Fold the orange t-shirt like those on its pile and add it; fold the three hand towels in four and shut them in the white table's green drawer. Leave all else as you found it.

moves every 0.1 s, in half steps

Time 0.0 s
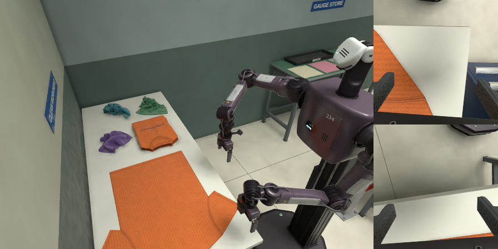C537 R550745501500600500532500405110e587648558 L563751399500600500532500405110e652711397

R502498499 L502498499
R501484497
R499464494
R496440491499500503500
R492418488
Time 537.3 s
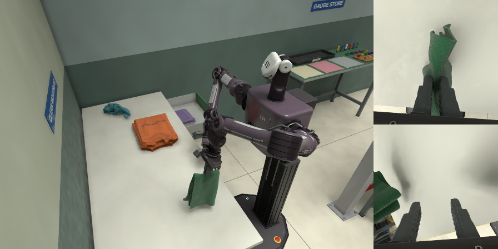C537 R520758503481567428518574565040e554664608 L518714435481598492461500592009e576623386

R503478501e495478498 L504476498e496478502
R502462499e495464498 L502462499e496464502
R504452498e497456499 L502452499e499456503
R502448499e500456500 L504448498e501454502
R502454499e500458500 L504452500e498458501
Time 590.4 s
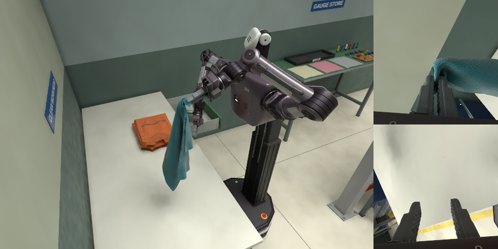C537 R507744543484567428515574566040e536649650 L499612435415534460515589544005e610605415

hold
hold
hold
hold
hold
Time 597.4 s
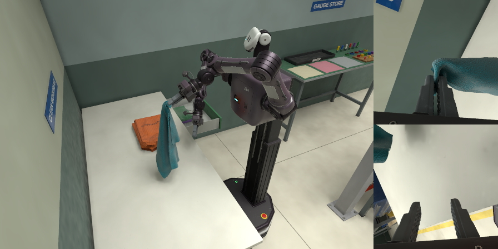C537 R507744543484567428515574566040e536649650 L476645485419547466529584546005e573586453

hold
hold
hold
hold
hold
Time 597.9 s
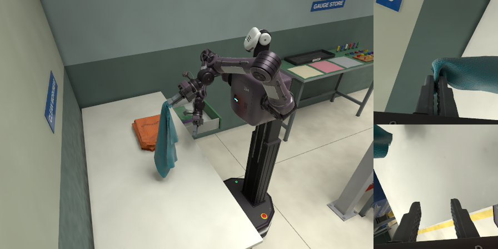C537 R507744543484567428515574566040e536649650 L476645485419547466529584546005e573586453

hold
hold
hold
hold
hold
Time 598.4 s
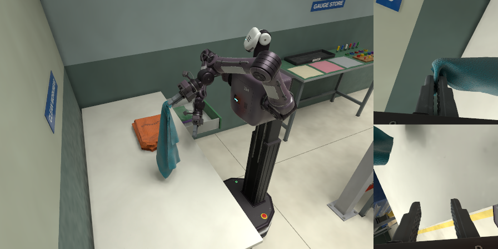C537 R507744543484567428515574566040e536649650 L476645485419547466529584546005e573586453

hold
hold
hold
hold
hold
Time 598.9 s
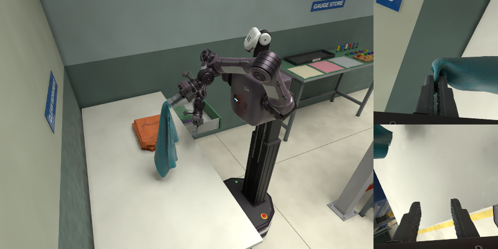C537 R507744543484567428515574566040e536649650 L476645485419547466529584546005e573586453

hold
hold
hold
hold
hold
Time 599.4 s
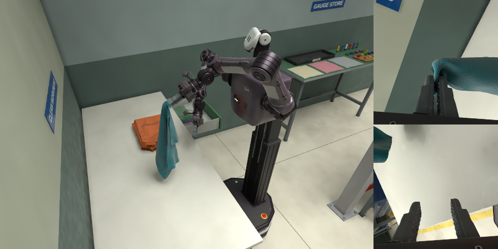C537 R507744543484567428515574566040e536649650 L476645485419547466529584546005e573586453

hold
hold
hold
hold
hold
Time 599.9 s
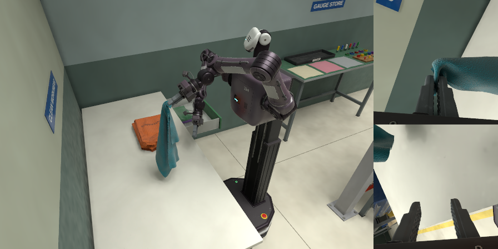C537 R507744543484567428515574566040e536649650 L476645485419547466529584546005e573586453

hold
hold
R501498497503498501497 L498512501501500497500
R497498495507498501500 L494530501502500495500
R492496488512496501500 L498550492503500492500
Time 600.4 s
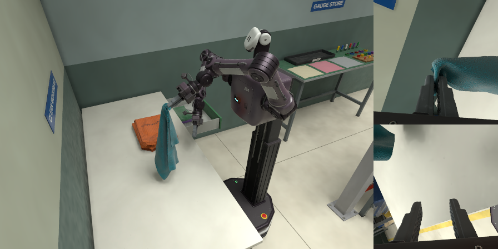C537 R506744542485570430514572568037e535649649 L475649486420550466532583546005e571587454

R489496485514494502500 L509562481502502490500
R488496484515494504500 L522558463502504490500
R490496483513494505500 L531552448502502490500
R491494485511494504500 L535546444503502492500
R490494487510496502497 L535544442501502493500e522516452
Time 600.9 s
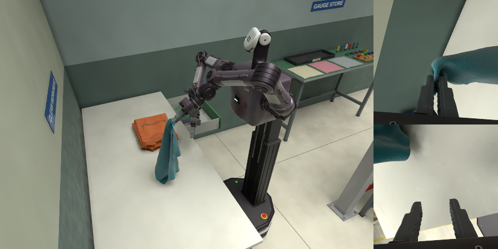C537 R502743538486577438508563577037e528651646 L480665474424557469540579547005e572592443

R489496485512496501500 L534544444501502493500e523516456
R487496486510496502500 L534546444501500493500
R487496486510496502500 L532548445502500490500
R488494484512494503500 L532548445502502490500
R488494484514494502500 L534548444501504488500
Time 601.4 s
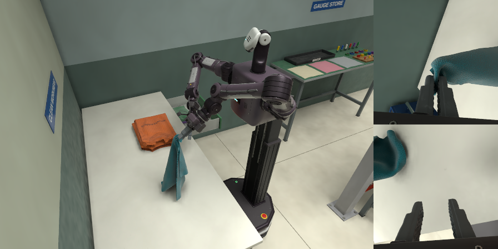C537 R498742534487583446503555584034e519651640 L488678459428563470546575547005e579598430

R488494484514494502500 L534550446501504488500
R488494484512494503500 L533552449503502488500
R486494484513494505500 L533552449503502488500e533552447
R484494485515494504500 L533550449501504488500e537562443
R486496484514494502500 L533552449501504488500e541570446
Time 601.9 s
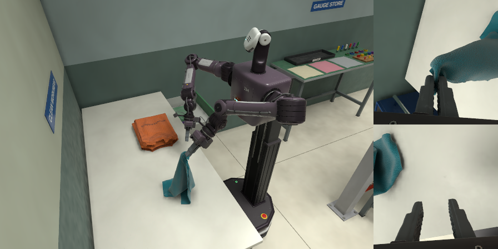C537 R494740530488589456496544590034e508650631 L497693444435571473556569546005e589610415

R488494484512496503500 L533552449501502488500e541576450
R486494484512496503500 L535552448501502488500e545570459
R486492484514494502500 L534550451501504488500e549560468
R484494485515494504500 L534550451503504488500e546556476
R483492483515494504500 L533548449503502488500e549546482
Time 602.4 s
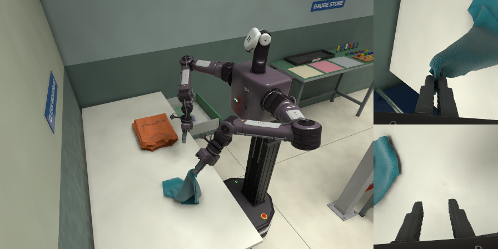C537 R489739525487594468491531595034e499648619 L506707430443579476565561546005e602628405

R483492483515494504500 L533548449503504488500e542546487
R483494483515492504500 L535548448503504488500
R483494483517492503500 L535548448503504488500
R483492483517494503500 L535548448503504488500e530528497
R481492483517494503500 L536546450502504486500e523530498
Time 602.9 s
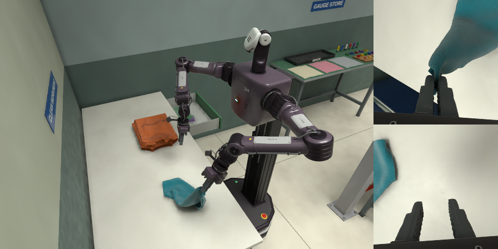C537 R484738520486597482484516597034e492644604 L515721415452586481573551545005e614639403

R481492483517492503500 L536546450502506486500e520522500
R481492483517492503500 L534544451502506486500
R484494485512494503500 L528534460501504488500
R487494491510496502500 L520522473501502493500
R493496499505498502500 L512510488500500496500
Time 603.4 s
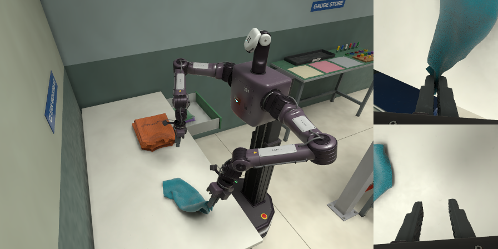C537 R479736516485599493478503597034e489642590 L522731404460590484580543543005e619643403

L506502499
hold
hold
hold
hold
R502500504 L499498503
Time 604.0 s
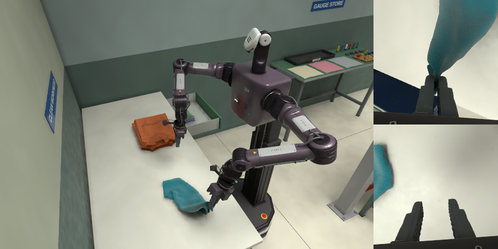C537 R479736516484598493478503597034e489642590 L522731404461591484580542543005e619643403

R501500506 L498498505
hold
R500500504
hold
hold
hold
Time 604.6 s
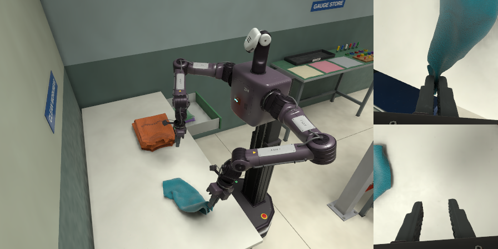C537 R479736517484598493478503597034e489642590 L521731404461591484580542543005e618643403

L503498505 B500501500
L502498508 B501503500
L501498511 B501505499
L499498512 B501506499
L501498515 B501507499
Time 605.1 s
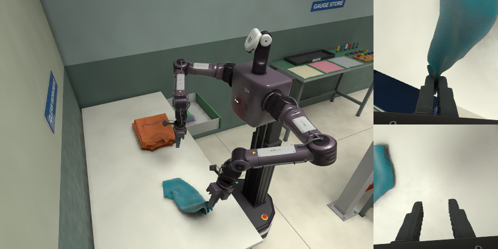C537 R479736515484598493478503597034e489642589 L521731404461591484580542543005e618643401

L500498520 B502509499
L498498523 B503511498
L498498525 B503512498
L498498525 B502513498
L498498528500498500500 B502514498
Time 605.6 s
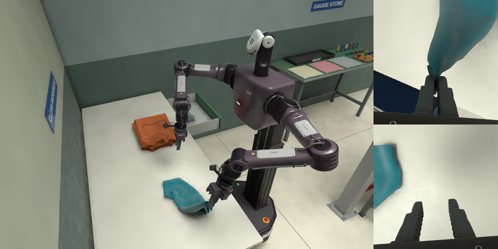C537 R481736509484599493479503598034e491642583 L521731405461591484580542543005e616642395

L498498529 B503515498
L499498531 B504515498
L499498531 B503515498
L497498530 B503516498
L499498531 B503516497
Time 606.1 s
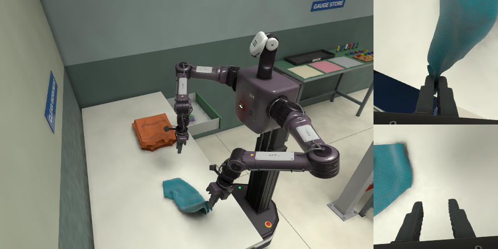C537 R482736502484598493479503598034e493642576 L521731405461590484580543542005e612641386

L499498531502498499500 B503516497
L498498529e472490502 B503515498
L498498529e470488503 B503514498
L498498528 B503513498
L499498527 B503513498
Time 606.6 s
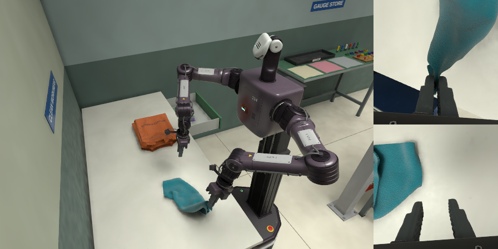C537 R484736495484598494480503598034e496642569 L521731405461591484580542543005e607640378

L500498524 B503512499
L499498521 B502510499
L500498518 B501508499
L499498516500498500500 B501507499
L501498515 B501506499
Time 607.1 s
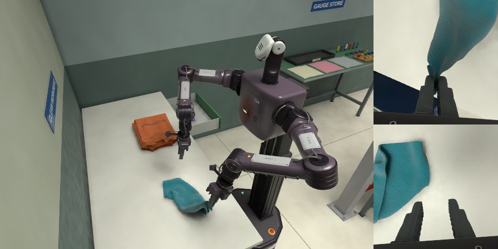C537 R485736490484598494481503598034e497641564 L521731405461591484580542543005e603639374

L501498511 B501504499
hold
hold
hold
hold
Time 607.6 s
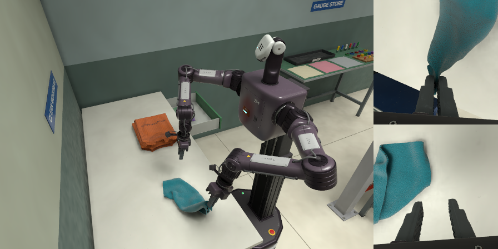C537 R485736490484598494481503598034e497641563 L521731405461591484580542543005e602639373

R490512493501498497503
R479526483502494495505
R468542473504490494500
R458554467505488491503
R452560463505486491500
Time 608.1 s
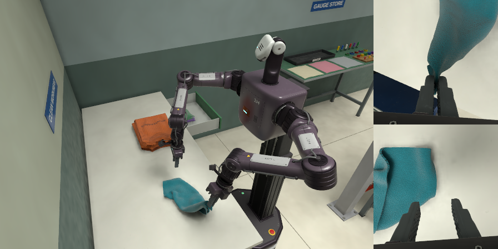C537 R476747483491600496473501596042e496646554 L521731405461591484580542543005e602639373

R453560465505486491503
R453558465505488491500
R455554466503488492500
R463544473503490492500
R474532481502492495500
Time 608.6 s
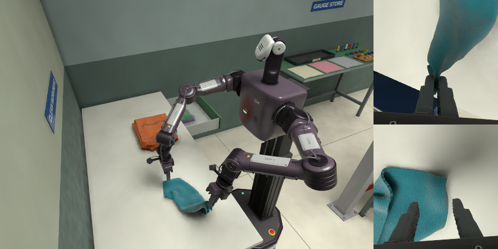C537 R464762474500600500463500593045e499656532 L521731405461591484580542543005e602639373

R487514491
hold
hold
hold
hold
hold
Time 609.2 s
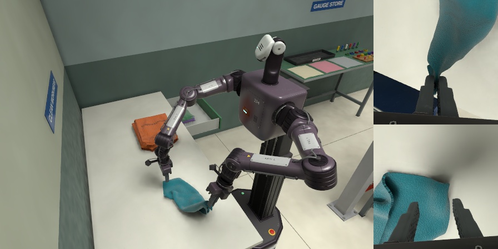C537 R463763473500600500462500592045e500658528 L521731405461591484580542543005e602639373

R504498503
hold
hold
hold
R497516504500504500505
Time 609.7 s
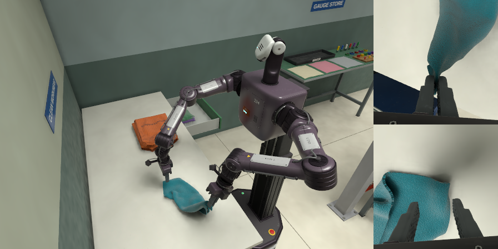C537 R463763473500600500462500593045e500658529 L521731405461591484580542543005e602639373

R493534503500510500507
R495542503500510500500
R496540502500508500500
R501540502
R504536505
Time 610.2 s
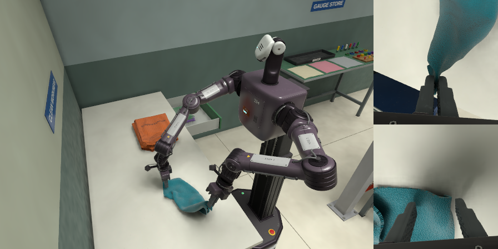C537 R462774473501600500468500595052e504666522 L521731405461591484580542543005e602639373

R504522505
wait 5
R503498505
hold
hold
hold
R504498505500500500492
hold
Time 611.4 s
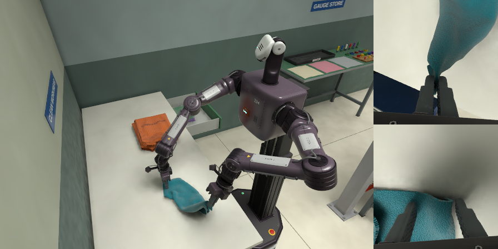C537 R462777473500600500468500595052e505669521 L521731405461591484580542543005e602639373

hold
R502496504500500500492
hold
R504498505498500501492
R504498505
